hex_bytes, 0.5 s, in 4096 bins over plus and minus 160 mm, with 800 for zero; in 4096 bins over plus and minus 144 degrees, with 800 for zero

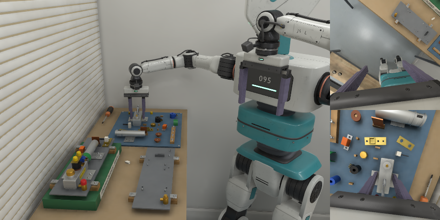R -152 634 1497, 0 100 0, -100 0 1, 55. L 303 340 891, 0 100 0, -65 0 76, 128. Base. Camera 664, 0 37 93, 100 0 0

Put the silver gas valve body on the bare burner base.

7FF7FF832800800800923800800800800800800000800800800
